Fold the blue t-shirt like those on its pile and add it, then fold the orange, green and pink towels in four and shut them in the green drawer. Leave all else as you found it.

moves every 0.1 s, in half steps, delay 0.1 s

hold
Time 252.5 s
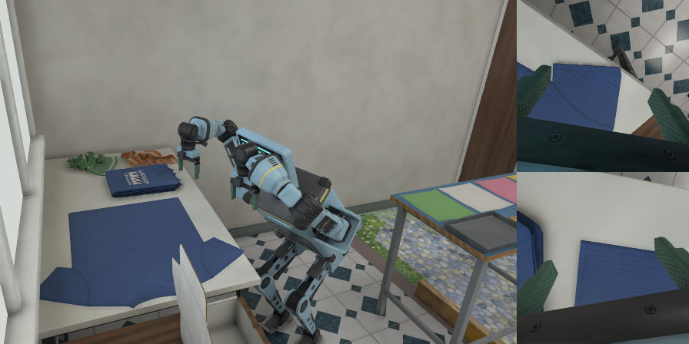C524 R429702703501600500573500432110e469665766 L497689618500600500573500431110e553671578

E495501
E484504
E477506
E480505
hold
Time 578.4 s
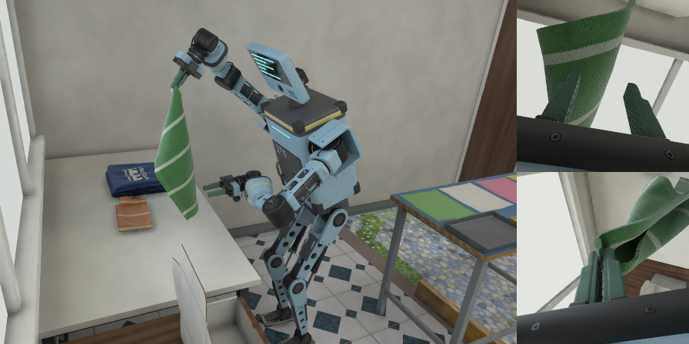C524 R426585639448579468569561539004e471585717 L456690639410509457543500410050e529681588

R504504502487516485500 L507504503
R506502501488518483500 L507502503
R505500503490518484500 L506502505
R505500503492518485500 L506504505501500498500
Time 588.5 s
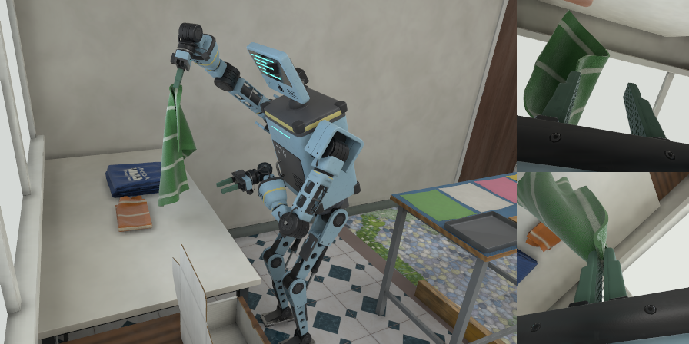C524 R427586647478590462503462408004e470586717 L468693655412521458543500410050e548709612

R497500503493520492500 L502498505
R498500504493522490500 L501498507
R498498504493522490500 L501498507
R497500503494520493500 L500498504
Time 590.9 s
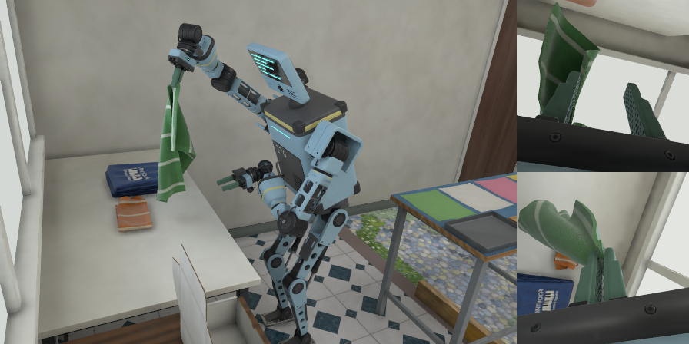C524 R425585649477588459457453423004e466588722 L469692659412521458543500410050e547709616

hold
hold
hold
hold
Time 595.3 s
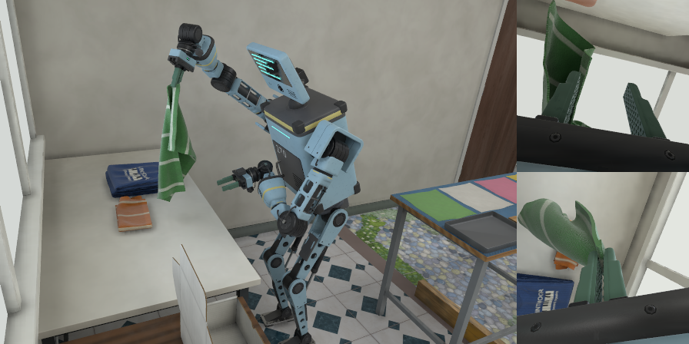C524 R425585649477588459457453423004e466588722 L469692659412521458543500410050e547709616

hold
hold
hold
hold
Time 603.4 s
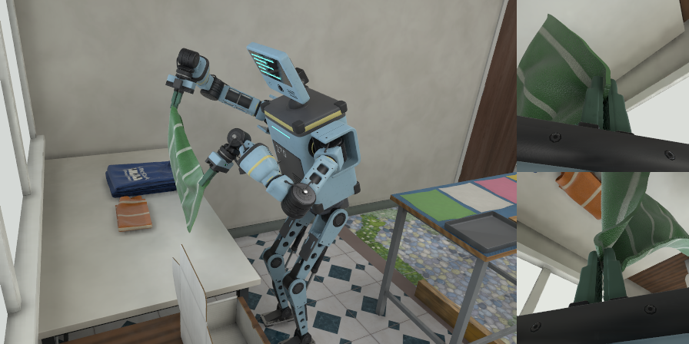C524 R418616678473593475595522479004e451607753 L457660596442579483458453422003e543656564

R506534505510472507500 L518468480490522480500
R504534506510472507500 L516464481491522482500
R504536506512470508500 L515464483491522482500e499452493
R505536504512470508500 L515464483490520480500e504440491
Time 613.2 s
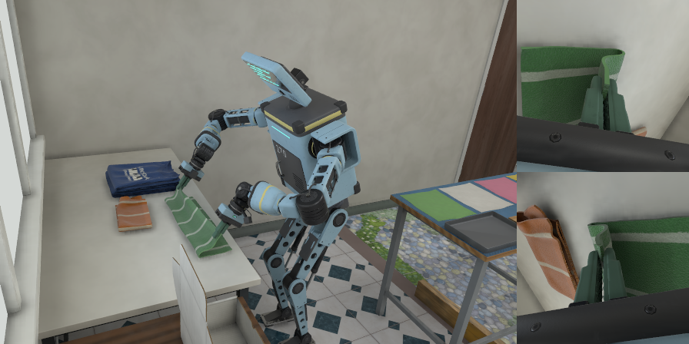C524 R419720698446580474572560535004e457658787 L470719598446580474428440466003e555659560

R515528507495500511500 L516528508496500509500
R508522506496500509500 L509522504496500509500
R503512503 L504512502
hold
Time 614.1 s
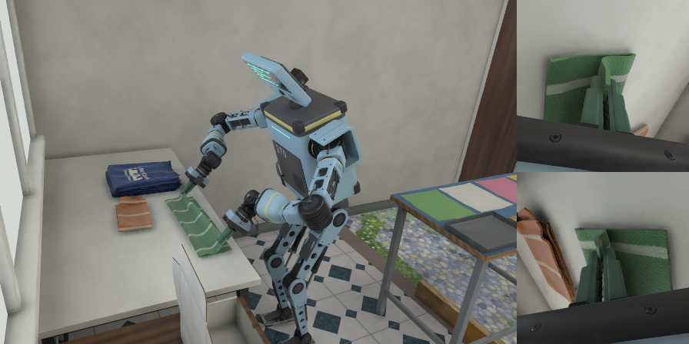C524 R423727699439574471567567531004e460663789 L474726600439574472433433468003e558664560

R511508505500500504500 L512506503497500505500
R511508505499502506500 L512508503497498505500
R510508507497502505500 L512508503
R508508506498500504500 L509508504498500504500
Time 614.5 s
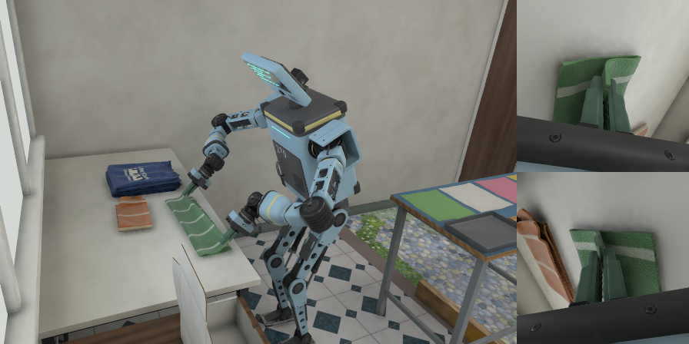C524 R425729700437572471565570531004e461664790 L477728601437572470435431469003e560666561

R505506504498500504500 L506504501
L504502500
R500500500
hold
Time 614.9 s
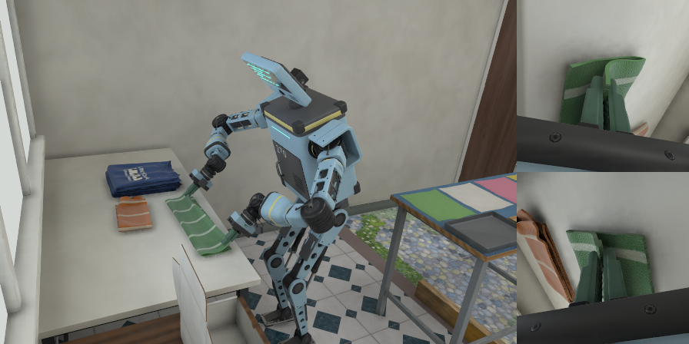C524 R426730701436570470564571530004e462665791 L478729601436571470436430469003e561667561

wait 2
R500500500500500500510 L498500499497500501510
R500498500 L498500499497500501512
hold
R500498500500498500508 L500498500500500500507
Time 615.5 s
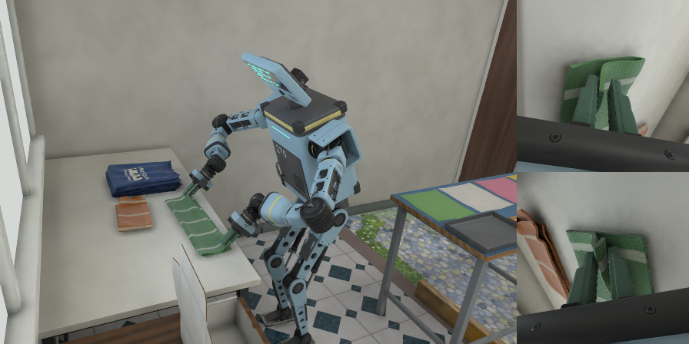C524 R426730701436571470564571530014e462665791 L478729601436571469436429470015e561667561

R504498502 L504498502
R511498505 L511498505
R524500511 L523500513
R533500515 L534500518
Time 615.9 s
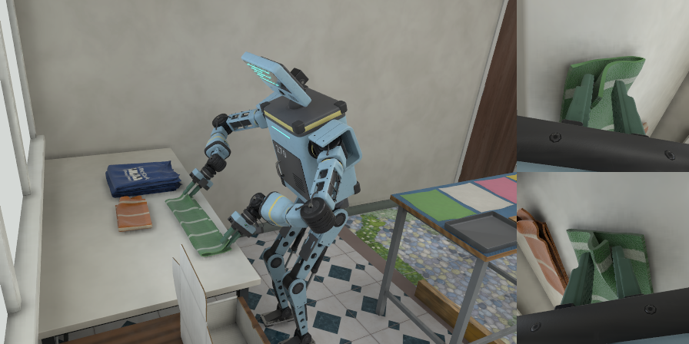C524 R427729702436571469564571530022e463665792 L479728601436571469436429470022e561667561

R538500518 L540500519
R538500518501500498505 L540498519502500501506e514502498
R534500516503500493500 L533498515504500495500e506494496
R527496513507500485507 L522496510507500485507
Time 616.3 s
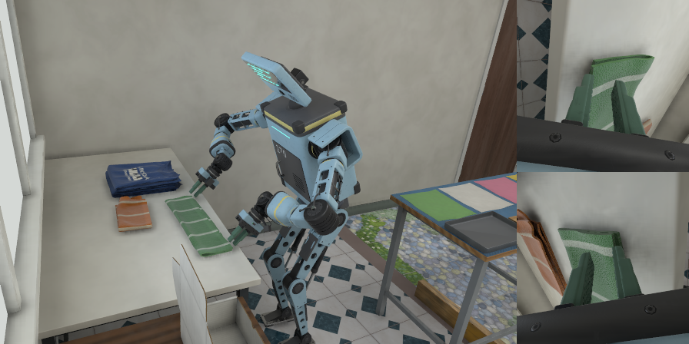C524 R435729705436571470564570531027e465665795 L487729605436571470436429470027e564669561

R518484508510500478500 L515486507508500477500
R511472505513500473504e483464494 L507472503513500473505
R510464502513500473500 L505464503513500473500
R508460502511500476505 L505460503511500476504
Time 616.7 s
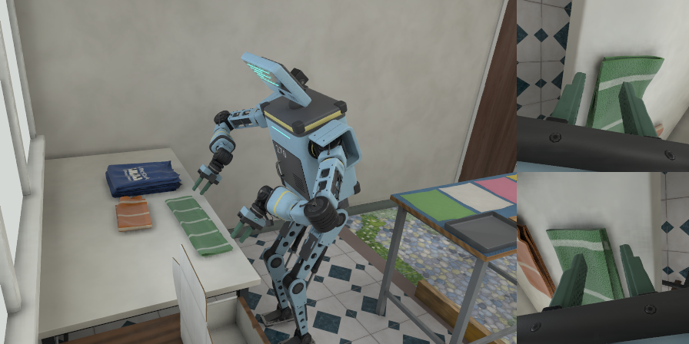C524 R439726707447581475573558535038e464661796 L490725607447581474427441466039e563664559

R508458502510500478500 L505460503510500478500
R505458503509500480500 L504458502509500480500
R504466502508500484500 L502466501507500485500
R502476501505500489500 L502476501505500489500
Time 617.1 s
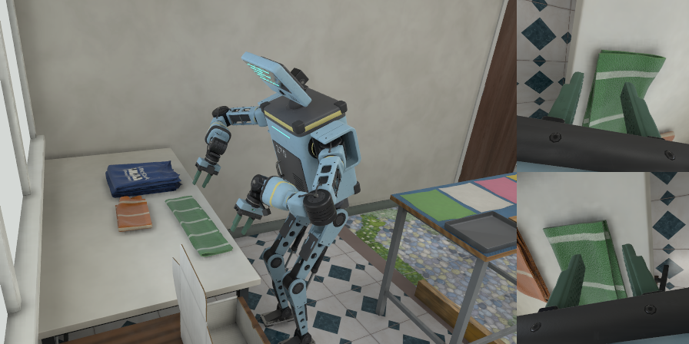C524 R441717708461590482581543539043e461654795 L491716607461590481418457462043e561657557

R503488499503500495500 L502488501
L500496500501500498503
hold
hold
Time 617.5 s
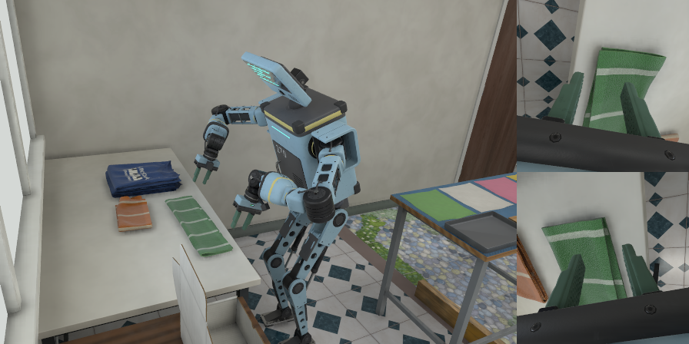C524 R441714708466593484584537540043e460653794 L492713608466593483416462461045e560655557

hold
hold
R499498502501500498500 L498502499503494499500
R497496503502500496503 L495504497505486498500
R494492504503500495500 L490506493508476497500
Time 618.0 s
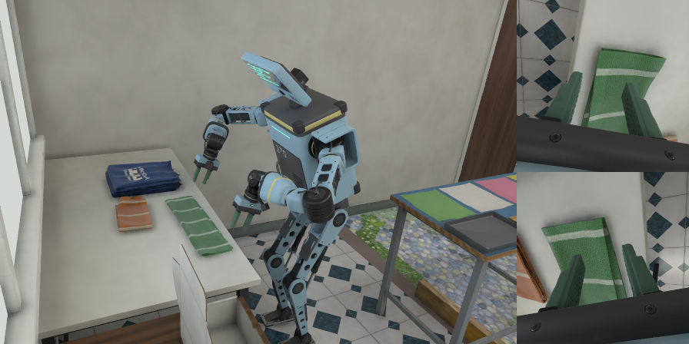C524 R441713708467593484584537540043e460652794 L491713607467593484417463458046e560655557

R494490504502500492500 L488508492511470496500
R493490506503502493500 L486508491511468496500
R495492506503500493500 L486508491511468496500
R495492506503500493500 L486508491512468497500
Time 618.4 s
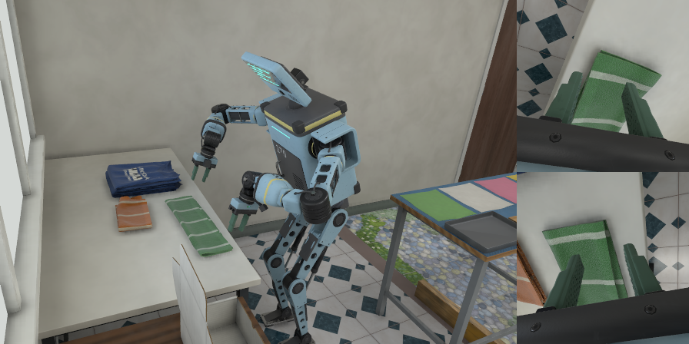C524 R440712709472595487586531541046e459651794 L489715606473595484428469438046e557657558

R493490506503500493500 L486510491512468497500e489502504
R493490506503500493500 L488510492511468496500
R494490504503500493500 L485508493511468496500
R493490506503500495500 L487508494511468496500
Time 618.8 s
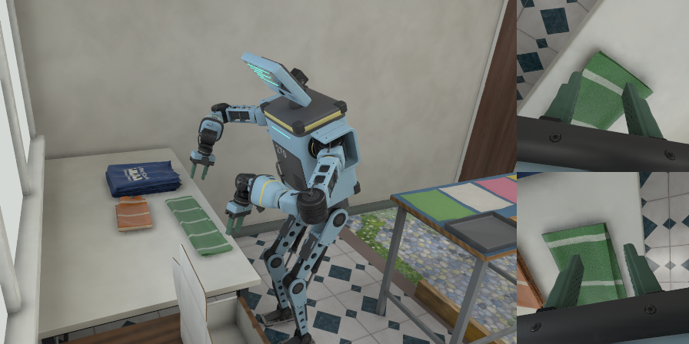C524 R438710711477597489587526542046e459650794 L486717604479597486444477420046e555658559

R493490506503500493500 L488508492511468496500
R495492506503500493500 L486508491511468496500
R496492505503500493500 L486508491512468497500
R493490506503500493500 L485508493512468497500
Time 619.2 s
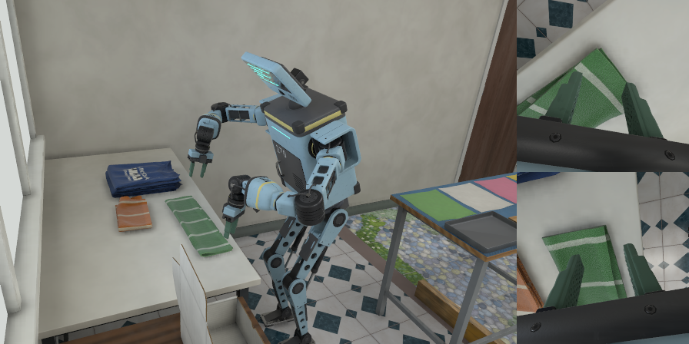C524 R437708712482598491588520542046e459648793 L483718603485598490465485408046e553660561

R493488506503500493500 L485508493511468496500
R493490506503500493500 L487508494511470496500
R493492506503502493503 L487508494511470496503
R493492506503502493500 L485508493512468497500
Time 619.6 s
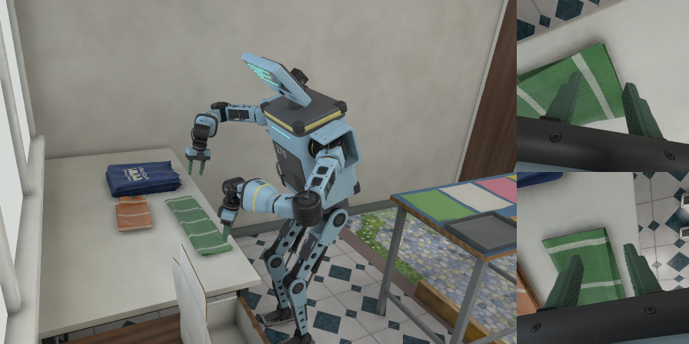C524 R435705713487599494589514542046e458647793 L480720601489599495487494401046e552662562

R495490506503500493500e497488497 L485508493512468497500e494502504
R495490506503500493500 L485506493511468496500
R493490506503500493500 L485506493511468496500
R493492506503500493500 L485510493511468496500
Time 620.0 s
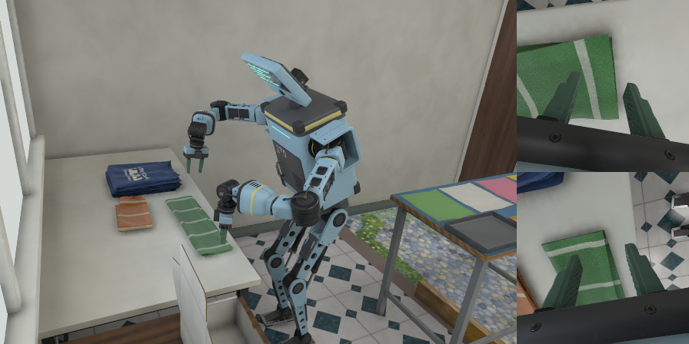C524 R434703714493600496590508542049e457645792 L477721600493600502511503401049e550662563

R494488504503500495500 L484508492511468496500
R494490504503500495500 L485506495512468497500
R495490506503500493500 L487508494510468498500
R496492505503500493500 L489506495508474497500
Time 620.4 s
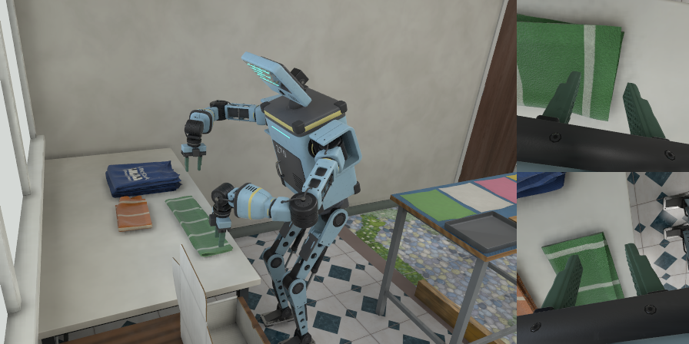C524 R433701715497600499590503542049e456645791 L473723599494599509535510407049e549665564

R497494503 L491504496507482499500
R497498501501500498500 L495502497
R499500502
L500498500500500500500
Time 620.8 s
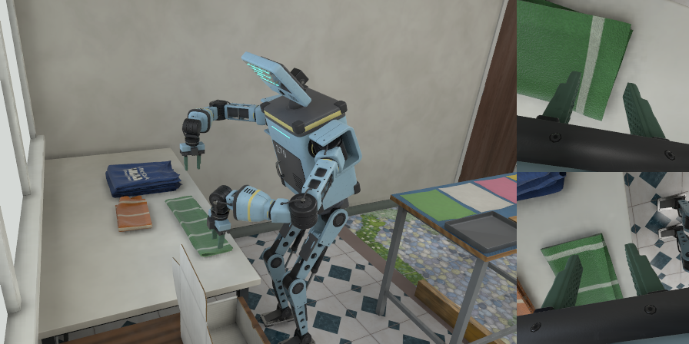C524 R432700716500600500591500542049e456644790 L472724598494599512545514412049e549666565

hold
L500502500
L500508500
L500514500
L502522501
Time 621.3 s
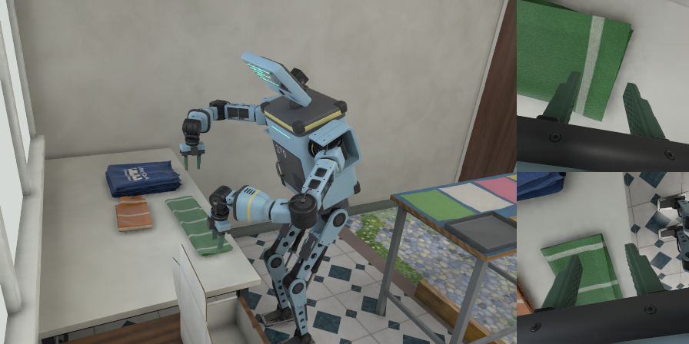C524 R432700716500600500591500542049e456644790 L472725598494599512546514412049e549666565

L502530501
L500534500
L499532502
L500526500
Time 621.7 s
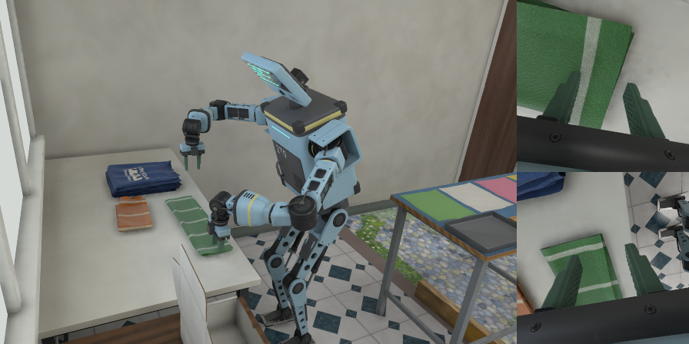C524 R432700716500600500591500542049e456644790 L472731598494599512546514412049e549669566

L500518500
hold
hold
hold
L500504500500500500497
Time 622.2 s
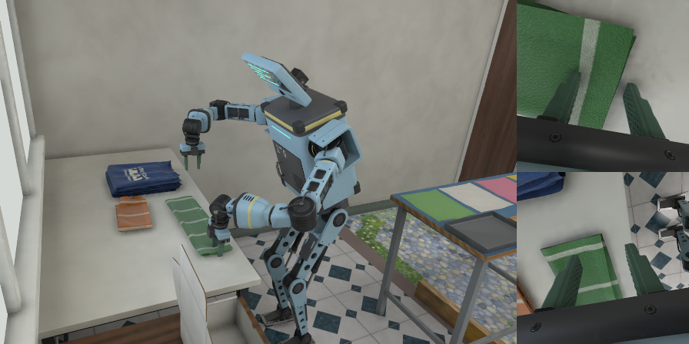C524 R432700716500600500591500542049e456644790 L472734598494599512545513412049e549670567

L499504502
L497504505502500501495
L497504507504500502490
L497504507505500503500
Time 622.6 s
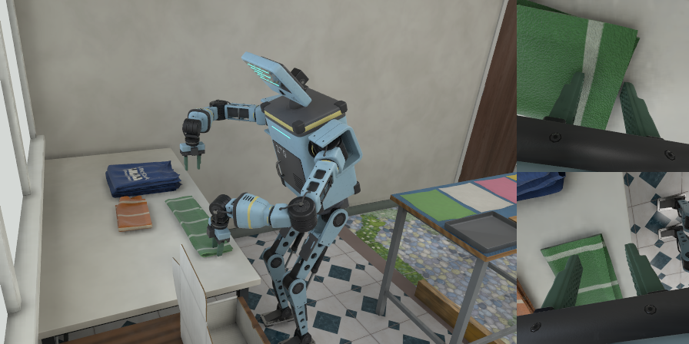C524 R432700716500600500591500542049e456644790 L472734599493599513545514412037e548670567

L497504505505500503492
L497504507505500503500e503498499
L497504507507500503495e503498497
L496504509507500503500
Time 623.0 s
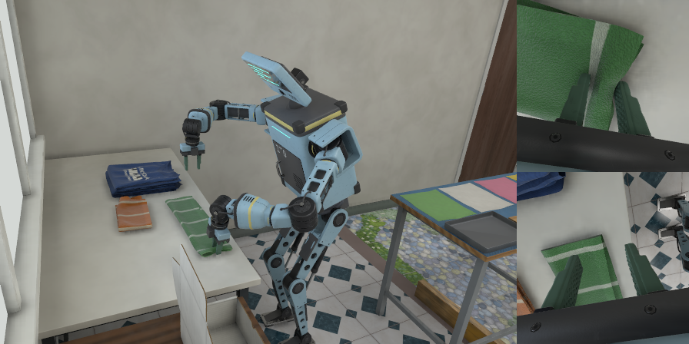C524 R432700716500600500591500542049e456644790 L471734600492598516545518413024e549670567

L497504505507500503494
L497504507509500504500
L497502505509500504494
L496502509507500503500
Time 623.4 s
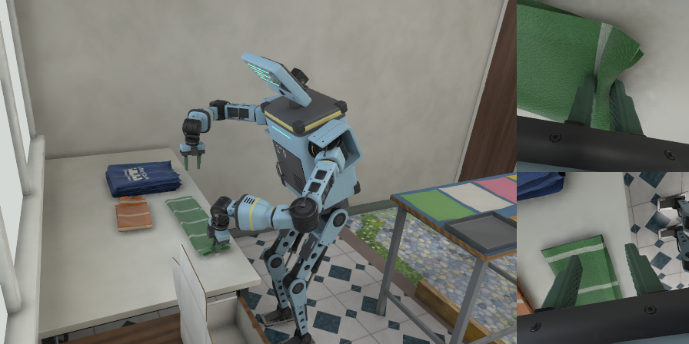C524 R432700716500600500591500542049e456644790 L470734601489597522544525414014e550671566

L497502507507500503494
hold
hold
hold
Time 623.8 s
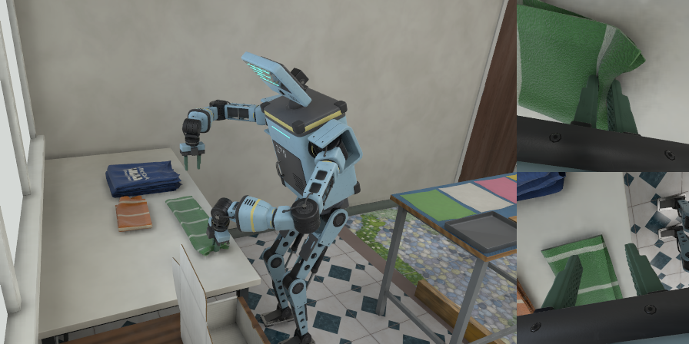C524 R432700716500600500591500542049e456644790 L470734602487596526544529415011e551671566

L499502502500500500494
hold
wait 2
L502502501500500500495
hold
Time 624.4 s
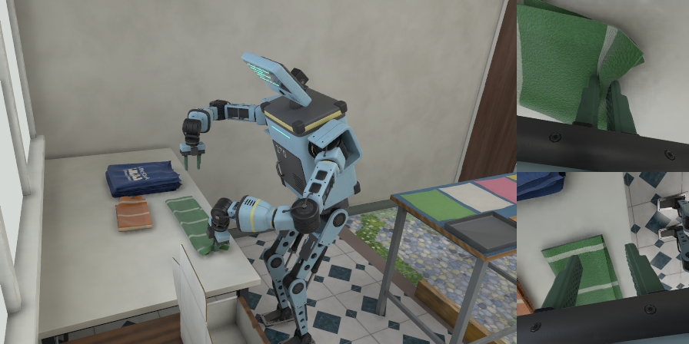C524 R432700716500600500591500542049e456644790 L470734602487596526544529415009e551672566

hold
hold
L499490502495498497500
L497474505489498495500
L493456515485500491500
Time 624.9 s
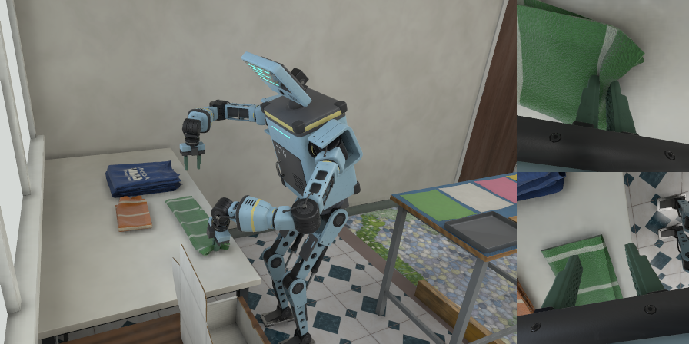C524 R432700716500600500591500542049e456644790 L470733602487596525544528415009e551671566

L490446522485500491500
L486442525484500492500
L486442526485500493500
L484442530488500492500
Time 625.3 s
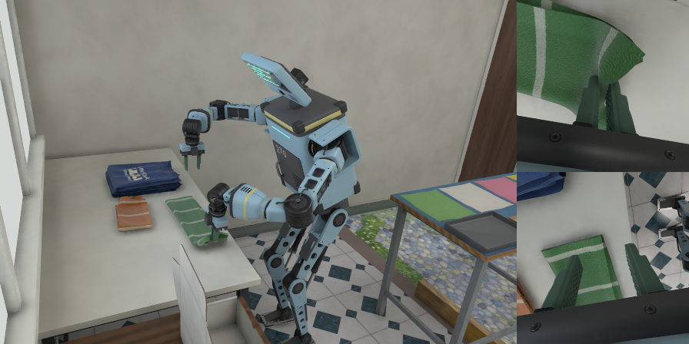C524 R432700716500600500591500542049e456644790 L468722606492599514546516413009e544667568

L483444532490500493500e454468518
L482446534491500496500
L482448534491500496500
L481450535492500494500
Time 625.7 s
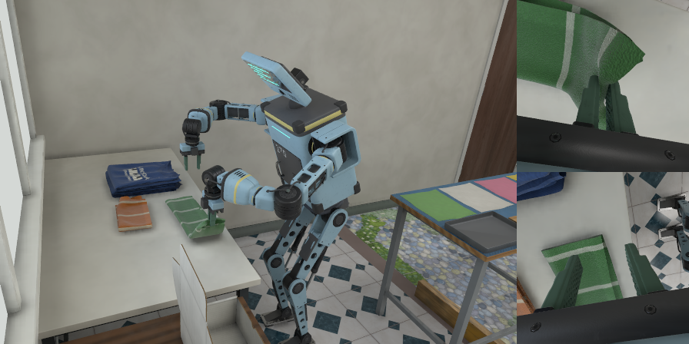C524 R432700716500600500591500542049e456644790 L464710613496600506546507412009e534661571

L480448535491500496500
L484458530493500497500
L488472521
L495486511
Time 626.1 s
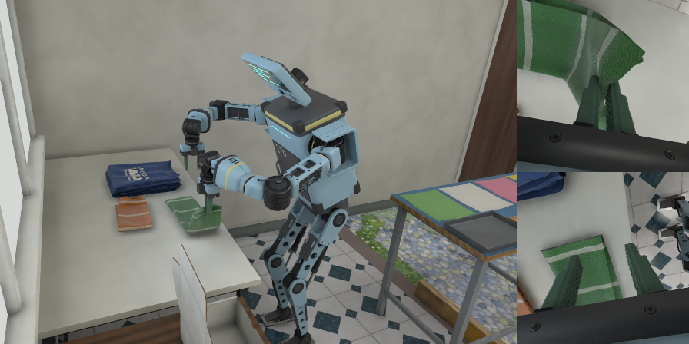C524 R432700716500600500591500542049e456644790 L461700620500600500546500411009e525656577

hold
hold
L501500498498500499500
hold
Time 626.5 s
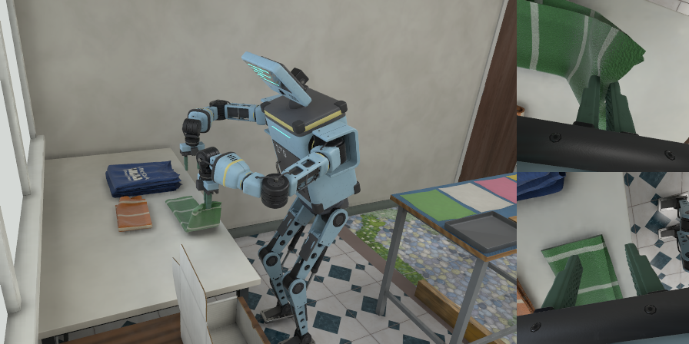C524 R432700716500600500591500542049e456644790 L460698622500600500546500411009e524655578

L498500499
hold
L500500500 B500497500
B500492500
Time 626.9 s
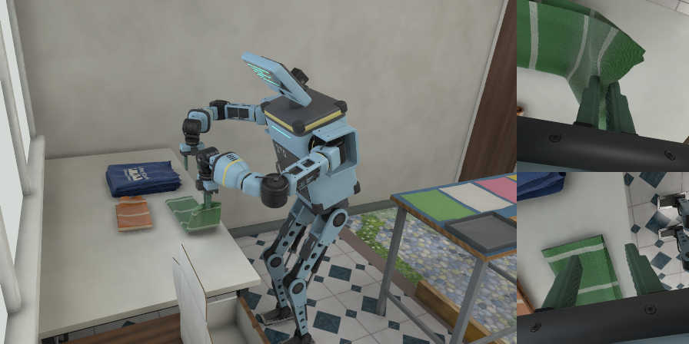C524 R432700716500600500591500542049e456644790 L460698621500600500546500411009e524655579

B500487500
B500482500
B500478500
B500474499
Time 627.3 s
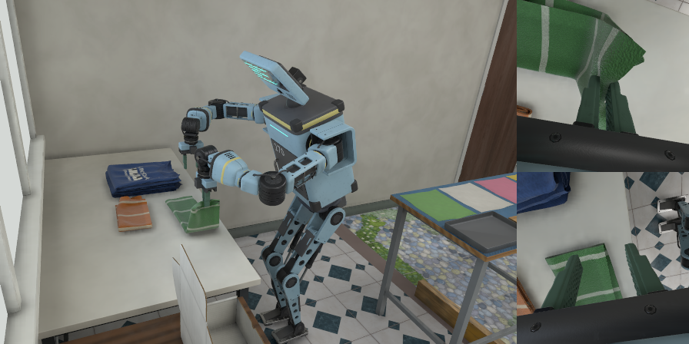C524 R430700722500600500591500542049e454644794 L457698627500600500546500411009e522655583

B501470499
B501467500
B500465500
B500464500
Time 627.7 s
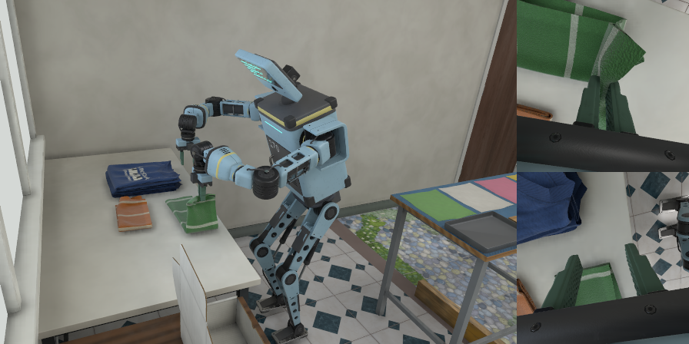C524 R424700734500600500591500542049e449644806 L451698639500600500546500411009e516655594

B500463499
B500463499
B500464499
B501465500
